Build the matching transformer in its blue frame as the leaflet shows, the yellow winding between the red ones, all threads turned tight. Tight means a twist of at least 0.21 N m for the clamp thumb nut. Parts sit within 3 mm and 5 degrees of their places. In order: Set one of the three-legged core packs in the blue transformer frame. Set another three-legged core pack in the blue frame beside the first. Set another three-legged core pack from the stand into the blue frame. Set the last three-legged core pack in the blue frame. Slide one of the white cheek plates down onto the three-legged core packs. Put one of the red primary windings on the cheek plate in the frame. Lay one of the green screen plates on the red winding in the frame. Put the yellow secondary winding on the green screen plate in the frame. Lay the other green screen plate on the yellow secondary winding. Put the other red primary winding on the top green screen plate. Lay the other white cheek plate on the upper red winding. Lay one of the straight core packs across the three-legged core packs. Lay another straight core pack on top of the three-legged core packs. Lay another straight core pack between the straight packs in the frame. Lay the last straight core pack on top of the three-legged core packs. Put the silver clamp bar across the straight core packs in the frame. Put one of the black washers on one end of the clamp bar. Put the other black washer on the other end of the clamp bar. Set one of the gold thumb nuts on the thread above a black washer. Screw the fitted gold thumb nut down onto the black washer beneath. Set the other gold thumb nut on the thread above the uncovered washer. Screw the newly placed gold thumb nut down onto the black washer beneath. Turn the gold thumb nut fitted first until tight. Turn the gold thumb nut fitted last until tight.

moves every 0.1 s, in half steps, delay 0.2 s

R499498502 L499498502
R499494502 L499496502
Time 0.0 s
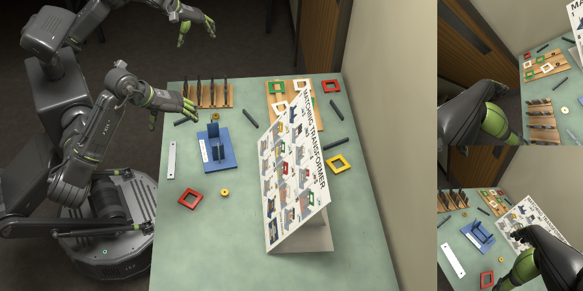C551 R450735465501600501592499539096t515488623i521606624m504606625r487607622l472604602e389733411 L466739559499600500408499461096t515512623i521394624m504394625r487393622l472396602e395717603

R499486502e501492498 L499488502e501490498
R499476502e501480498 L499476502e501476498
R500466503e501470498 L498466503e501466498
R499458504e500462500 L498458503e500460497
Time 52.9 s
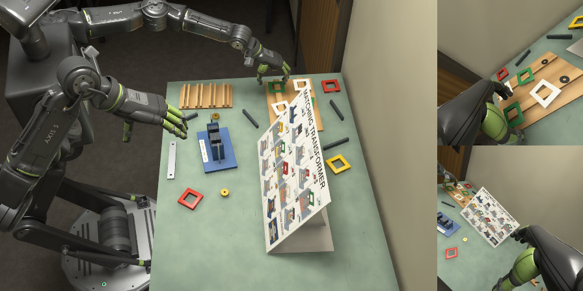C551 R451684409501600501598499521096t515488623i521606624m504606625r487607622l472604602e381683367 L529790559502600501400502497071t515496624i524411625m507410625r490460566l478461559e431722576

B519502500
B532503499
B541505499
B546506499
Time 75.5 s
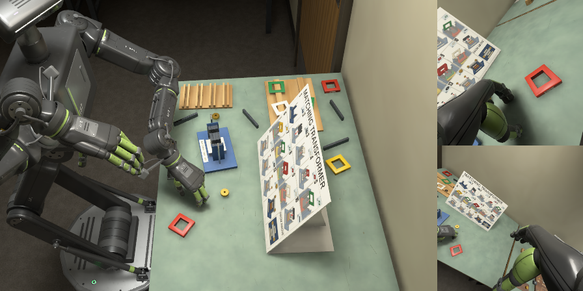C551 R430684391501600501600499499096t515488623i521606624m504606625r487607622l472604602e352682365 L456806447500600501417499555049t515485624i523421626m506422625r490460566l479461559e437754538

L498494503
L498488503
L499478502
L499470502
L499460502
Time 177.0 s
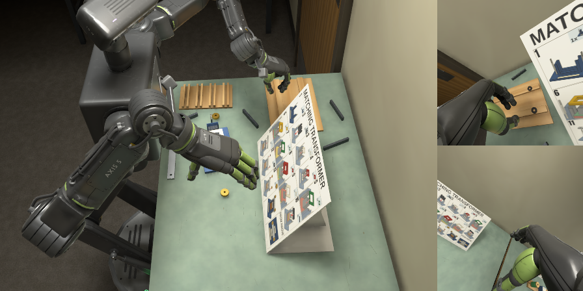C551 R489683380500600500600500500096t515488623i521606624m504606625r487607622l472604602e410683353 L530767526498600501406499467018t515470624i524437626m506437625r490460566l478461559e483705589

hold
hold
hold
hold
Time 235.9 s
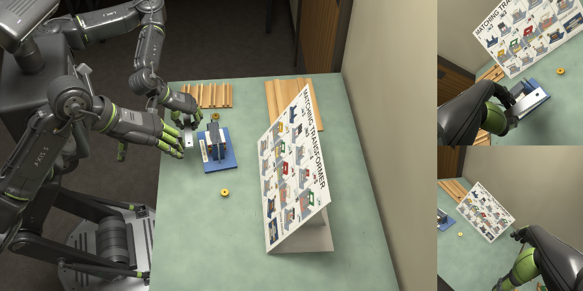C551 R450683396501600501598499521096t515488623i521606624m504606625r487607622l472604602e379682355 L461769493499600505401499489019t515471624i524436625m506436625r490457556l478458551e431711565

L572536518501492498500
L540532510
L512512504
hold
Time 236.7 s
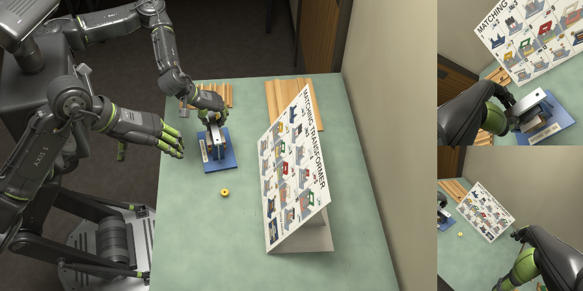C551 R450683396501600501598499521096t515488623i521606624m504606625r487607622l472604602e379682355 L476775497499600507401500484019t515471624i524436625m506436625r490457556l478458551e432713563

L496506502501500498500t500487496
L496508502
L497508500
L499508502496498499500
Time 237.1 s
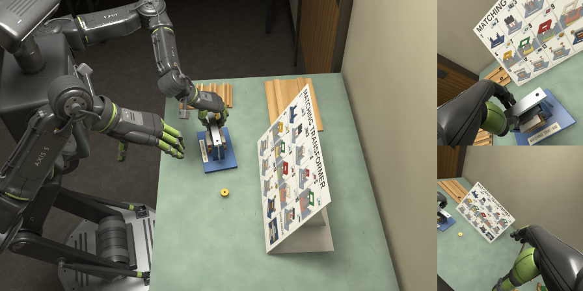C551 R450684396501600501598499521096t515488623i521606624m504606625r487607622l472604602e379682355 L476776497499600507401501484019t514471624i524436625m506436625r490457556l478458551e432714563

L498506503493498500500
L496506505493500500500
L498506503494500498500
L498504503
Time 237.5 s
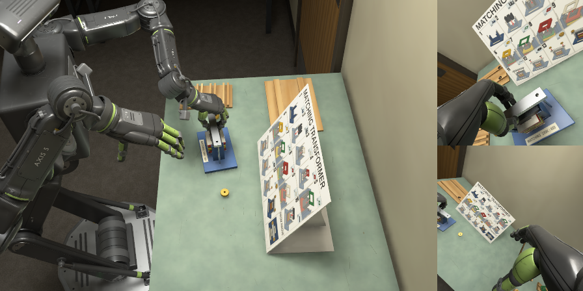C551 R450683396501600501598499521096t515488623i521606624m504606625r487607622l472604602e379682355 L476778497500600504401500483019t514470624i524436625m506436625r490457556l478458551e431716565

hold
hold
hold
L497502500506500499500
L498506499508498499500
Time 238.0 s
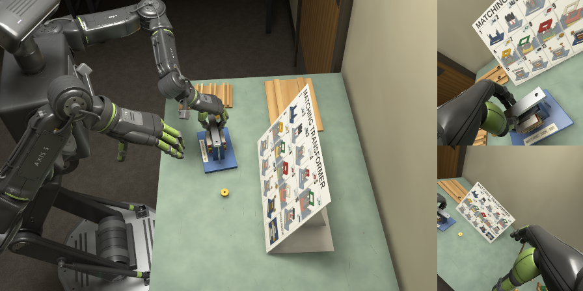C551 R450684396501600501598499521096t515488623i521606624m504606625r487607622l472604602e379682355 L476779497500600502401501483019t514470624i524436625m506436625r490457556l478458551e431717565

L498508499
L497506500t502487497m500507497
L497510500
L497514500t502490498i499504499m500505498
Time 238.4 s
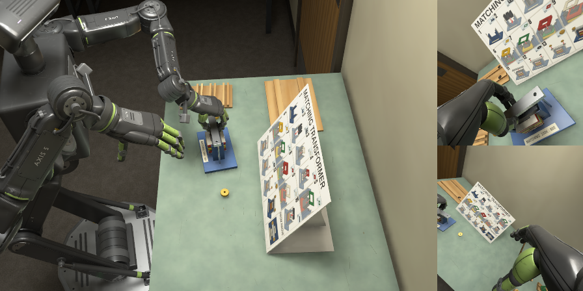C551 R450683396501600501598499521096t515488623i521606624m504606625r487607622l472604602e379682355 L476780497501600506402502482019t513471624i524437625m506436626r490457556l478458551e432717563

L497514500t501496499i500501500m500501500
Lt500501500i500499500m500498501
Lt500503500i500497500m500496501
Lt500505500i500495500m500495500
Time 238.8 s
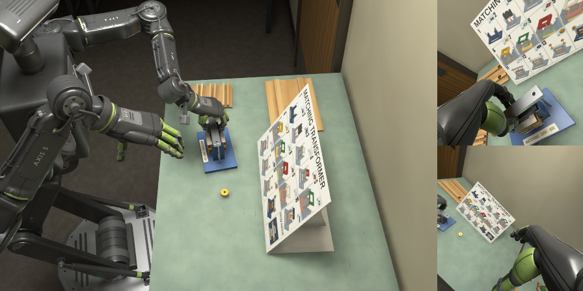C551 R450683396501600501598499521096t515488623i521606624m504606625r487607622l472604602e379682355 L476782497501600506402502482020t513471624i524436625m507436625r490457556l478458551e432718563

Lt501506500i500494500m500494499r500502504l500501504
Lt501504500l500501503
Lt502501500m500498500r500502507l501502506
L497496500t501500500r500500504l500500503
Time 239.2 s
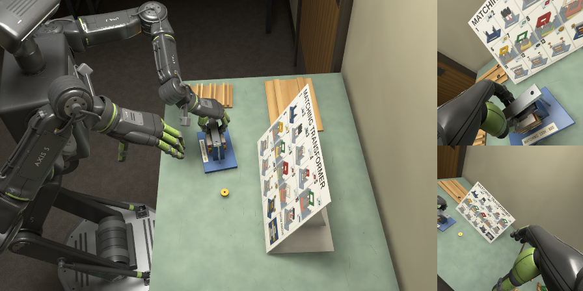C551 R450684396501600501598499521096t515488623i521606624m504606625r487607622l472604602e379682355 L476783497501600506402502482031t513477624i524431625m507430625r490458558l478459553e432719563

L499488502r500500503l500500503
L499476502r500500502l500500502e502478497
L498460503r500500502e502470497
L497450500r500500502
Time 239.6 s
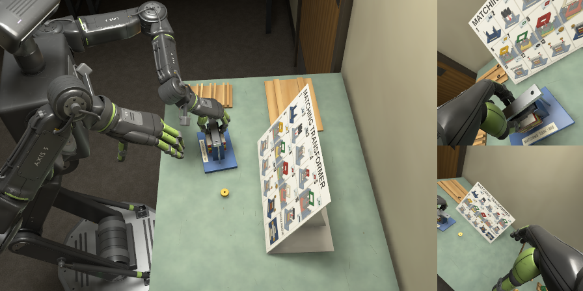C551 R450684396501600501598499521096t515488623i521606624m504606625r487607622l472604602e379682355 L476781497501600506402502482033t515477624i524429625m507429625r490459563l478460557e432717563

L496464502r500500502l501500501
hold
L499498502r500501501
Ll500501501
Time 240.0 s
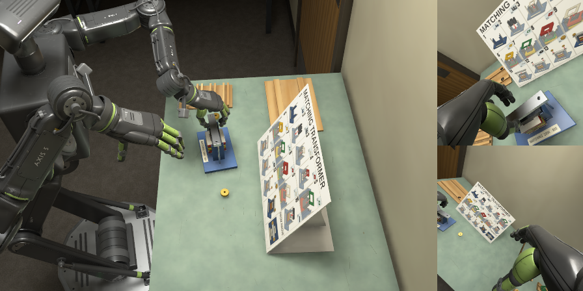C551 R450683396501600501598499521096t515488623i521606624m504606625r487607622l472604602e379682355 L476774497501600506402502482033t515477624i524429625m507429625r490459565l478460559e432713564

hold
Lt500504501i499494502m499504498
Lt500514502i497483503m498517487
Lt500525501i495476501m499526469l501500500
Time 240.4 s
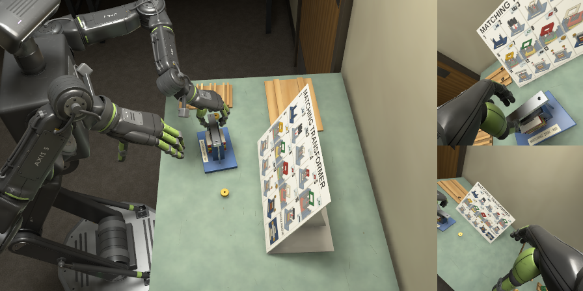C551 R450684396501600501598499521096t515488623i521606624m504606625r487607622l472604602e379682355 L476774497501600506402502482034t514478624i524428625m507429625r490460566l478461560e432713563

Lt501528498i493473497m500523459
Lt501522497i494481496m501511468
Lm501502480
hold
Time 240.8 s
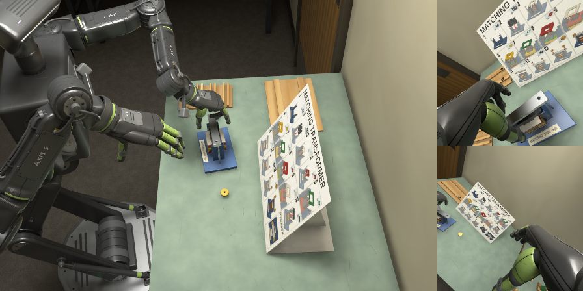C551 R450683396501600501598499521096t515488623i521606624m504606625r487607622l472604602e379682355 L476774497501600506402502482065t515507624i517398625m506457584r490460566l479461560e432713563

Lm500500495
L498492503t500490501i500505501
L498470503t500489501i500511501
L498450503t500487501i500514501
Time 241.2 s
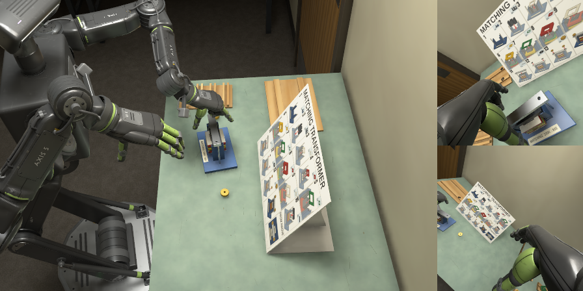C551 R450684396501600501598499521096t515488623i521606624m504606625r487607622l472604602e379682355 L476774497501600506402502482069t515510624i515396624m506457575r490460566l479461560e432713563

L496460502t500490496i500514494
Lt500488490i500513487
Lt501487483i501512483
Lt500491486i501510488
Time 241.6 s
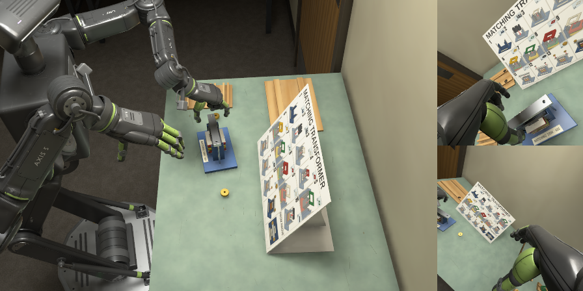C551 R450683396501600501598499521096t515488623i521606624m504606625r487607622l472604602e379682355 L476767497501600506402502482042t516493621i515416619m506457575r490460566l479461560e432709564

L499498502t500489491i501510495
Lt499499499i499500500
Lt500495498i500503498m500500498r500500498l500499498
Lt501496499i501503499m501500500r501500500l500499500
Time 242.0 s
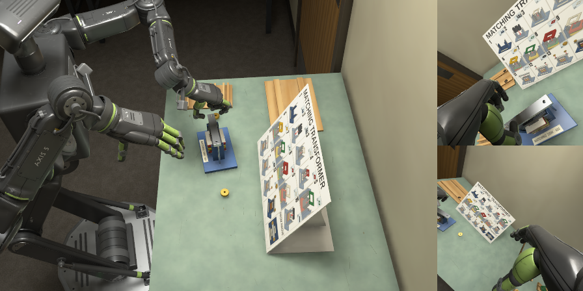C551 R450684396501600501598499521096t515488623i521606624m504606625r487607622l472604602e379682355 L476767497501600506402502482024t516481607i516427608m506457575r490460566l479461560e432709564

Lr500500501 B501501497
Lt501497500i500502501m500500501r500500501l500500501 B507503488
Lt500501500 B515505472
Lt500500499i500503499m500500499r500500499l500500499 B524508455
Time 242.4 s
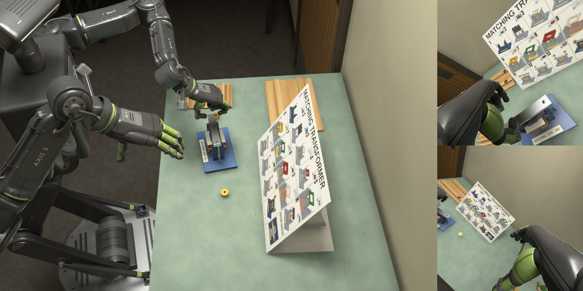C551 R449683396501600501598499519096t515488623i521606624m504606625r487607622l472604602e378682355 L477767496501600506401502483019t517478606i517430607m507457574r490460566l479460559e434709564

Lt500501500i500501500m500499500r500499500l500501500 B531510443
Lt500497499i500503499m500500499r500500499l501500499 B536512435
Lt500499501i500499501m500500501r500500501l501500501 B538512431
B538512432
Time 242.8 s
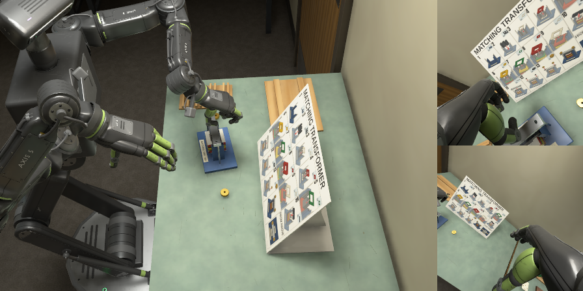C551 R446683389501600501600499503096t515488623i521606624m504606625r487607622l472604602e370682360 L490767483502600506400502499019t517478606i517431607m506456574r490460566l478461559e457709557

B535511437
Li500499500 B529510446
L494496501 B521507459
B513505475
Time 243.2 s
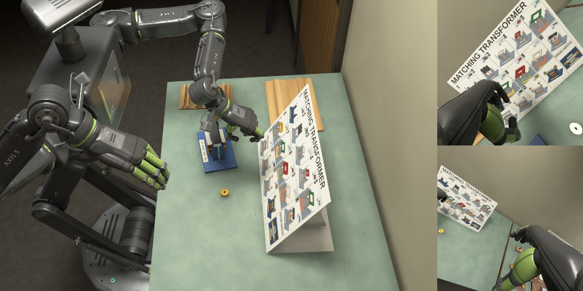C551 R443684381501600501599499485096t515488623i521606624m504606625r487607622l472604602e361683367 L503767466502600505402501518018t517477607i517430608m506457575r490460567l479461560e484709544

hold
hold
hold
hold
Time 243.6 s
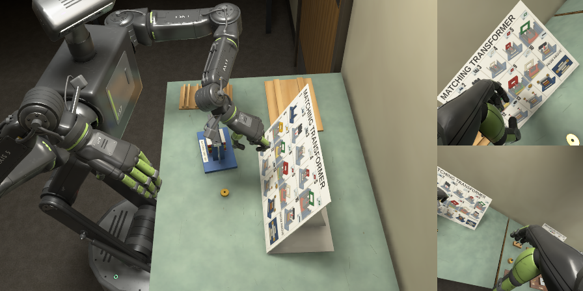C551 R440683380501600501598499480096t515488623i521606624m504606625r487607622l472604602e359683369 L504767461503600505403502522018t517477607i517430608m506457575r490460567l479461560e490709541

hold
L517470531500510500500
L529438560499522502500
L535424575497528500500
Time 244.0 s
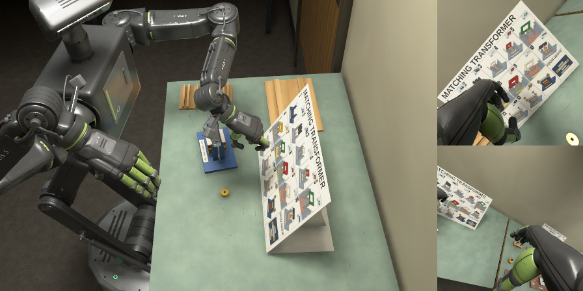C551 R440684379501600501598499480096t515488623i521606624m504606625r487607622l472604602e359682369 L505765463503600505403502525018t517477607i517430608m506457575r490460567l479461560e490708544

L534430577497532500500
L537438579499534502500e473478600
R497498500 L542448583499534502500e466484600
L547458587500534500500
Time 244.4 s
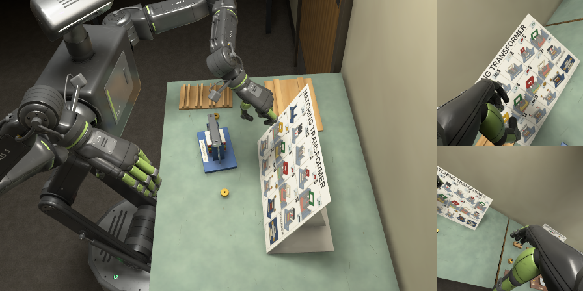C551 R440683380501600500598499480096t515488623i521606624m504606625r487607622l472604602e359682369 L514751479503600503411501546018t517477607i517430608m506457575r490460567l479461560e486703567

L546470591500534500500
L546480594499534502500
L547490597499534502500
L548504595500534500500
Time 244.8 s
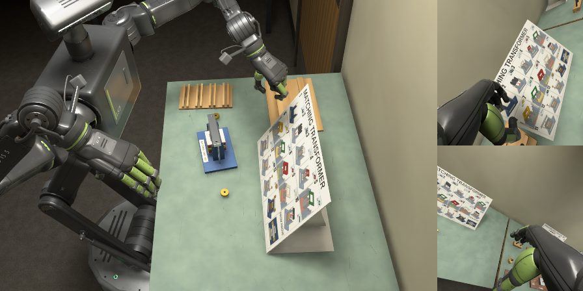C551 R440683380501600501598499480096t515488623i521606624m504606625r487607622l472604602e359683369 L524744498502600501425501567018t517477607i517430608m506457575r490460567l479461560e478704585

L546518591502534501500
L541542582502536501500
L533564568500536500500e488532516
L523584548500534500500
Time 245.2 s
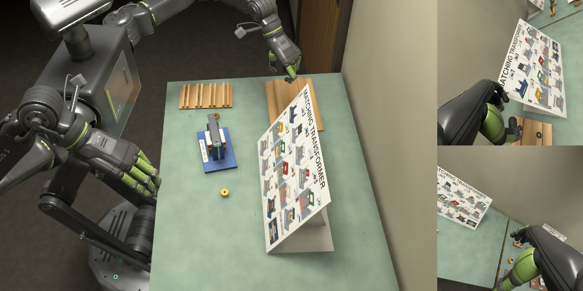C551 R440683380501600501598499480096t515488623i521606624m504606625r487607622l472604602e359683369 L534748517501600500445500583018t517477607i517430608m506457575r490460567l479461560e472710593

L512596530500534500500
L505602514500534500500
L499604504500534500500
L497604500502534501500e514544473
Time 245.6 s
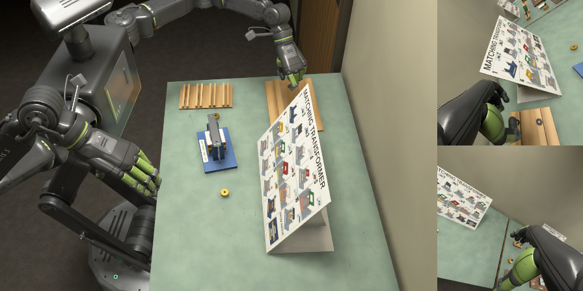C551 R440683380501600500598499480096t515488623i521606624m504606625r487607622l472604602e359683369 L537768524500600500467500594018t517477607i517430608m506457575r490460567l479461560e472719593

L498604499503534500500e517544465
L500602500501532498500e518544461
L497596500500526500500
L496558502500514500500
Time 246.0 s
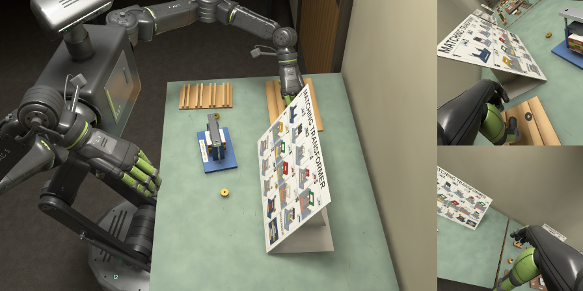C551 R440683380501600500598499480096t515488623i521606624m504606625r487607622l472604602e359683369 L537791524499600500491499600018t517477607i517430608m506457575r490460567l479461560e476729586

L497520500
L499498502
hold
hold
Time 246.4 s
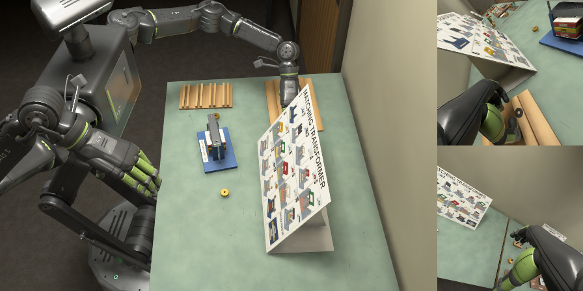C551 R440683380501600500598499480096t515488623i521606624m504606625r487607622l472604602e359683369 L537799524499600500497500600018t517477607i517430608m506457575r490460567l479461560e477733583

hold
L499512502
L498526503500502500500
L498534503
L499530502
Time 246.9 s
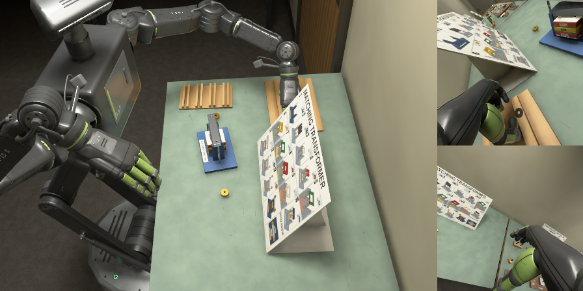C551 R440683380501600501598499480096t515488623i521606624m504606625r487607622l472604602e359683369 L537801524499600501497499600018t517477607i517430608m506457575r490460567l479461560e477735582

L497524500
L499514502
L497506500
hold
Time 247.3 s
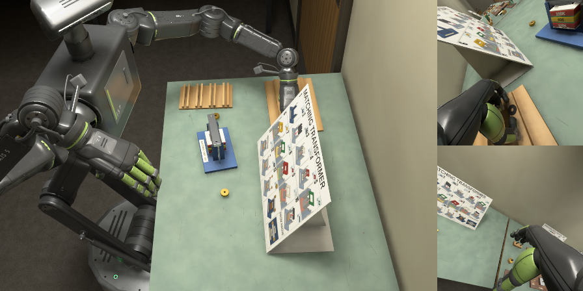C551 R440683380501600501598499480096t515488623i521606624m504606625r487607622l472604602e359683369 L537807524499600501498499600018t517477607i517430608m506457575r490460567l479461560e477737580

Lt500499500
Lt501494500i500505501
Lt501493500i500502500m500500499
Lt500497499i500503499m500500498r500500498l500500499
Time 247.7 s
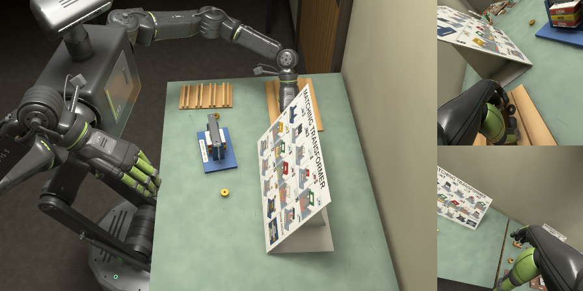C551 R440683380501600501598499480096t515488623i521606624m504606625r487607622l472604602e359683369 L537807524499600500498500600017t517476607i517431607m506457575r490460567l479461560e477737580

Lt500496498i501504498m500500497r500500497l500500497
L498502503t500496498i501505498m500500497
Lm500500497r500500497l501500497
Lt500497500i500503500m500500497r500500497l501500498
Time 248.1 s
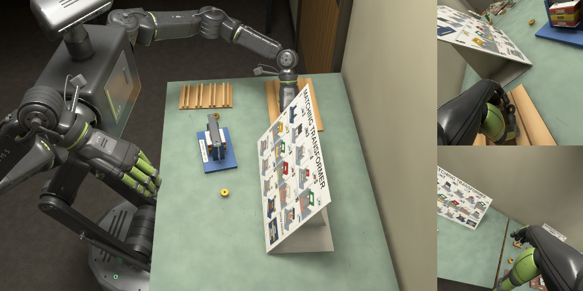C551 R440683380501600501598499480096t515488623i521606624m504606625r487607622l472604602e359683369 L537807524499600501498499600008t517469605i518436606m506457572r490460564l479461557e477737580

Li500504500m500500497r500500497l501500498
Lt501496499m500500497r500500497l500500498
Lt501495499i501505499m500500497r500500497l500500498
Lt501494498m500500497l500500498
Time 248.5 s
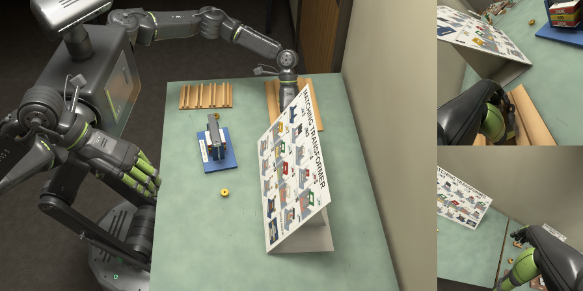C551 R440683380501600501598499480096t515488623i521606624m504606625r487607622l472604602e359683369 L536807524499600501498499600007t517469606i518437607m506457568r490460561l479460555e477737580

L499498502i501506498m500500497r500499497l500499498
L498494503
L498488503m500499498l500499498
L499480502t500496499i500504499r499499499l500499499
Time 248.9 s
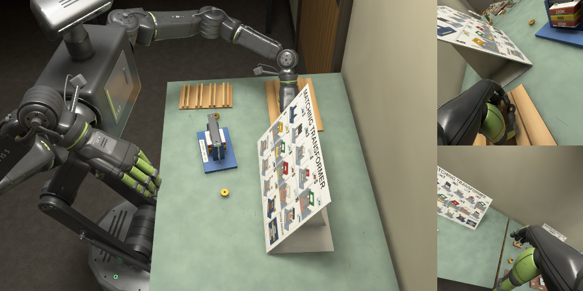C551 R440683380501600501598499480096t515488623i521606624m504606625r487607622l472604602e359683369 L536807524499600501498499600007t518469606i518437607m506456565r490459558l479460552e477737580

L499468502t500498499i500502499r499498500
L499460502m500500501l500500501
L499472502m500500502r500499502l500500502
L499488502t500497499i500503499m500500503r500500502
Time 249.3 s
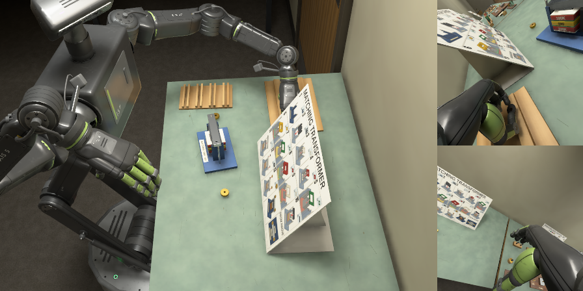C551 R440683380501600501598499480096t515488623i521606624m504606625r487607622l472604602e359683369 L536801524499600501498499600008t517469606i518437607m506456564r490458557l478459552e476735582

hold
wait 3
L498498499
hold
hold
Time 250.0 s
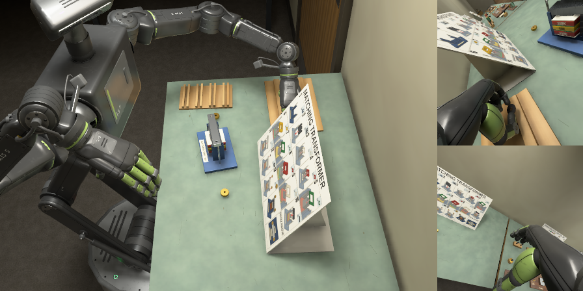C551 R440683380501600501598499480096t515488623i521606624m504606625r487607622l472604602e359683369 L537800524499600501498499600007t517469606i518437607m506456567r490458559l478459553e476734583

L497498500
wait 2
L496458502500498500500
L493416500e497456523
L481396498500496500500i501503499l501501501
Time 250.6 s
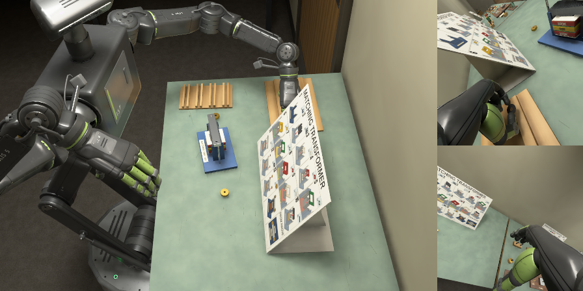C551 R440683380501600501598499480096t515488623i521606624m504606625r487607622l472604602e359683369 L536800524499600501498499600007t517469606i518437607m506456567r490458559l478459553e476733583

L464406495500496500500
L442424490500494500500
L423444486499494502500
L409466483499496502500t500496498i500504498m500500499r500500499l500500499
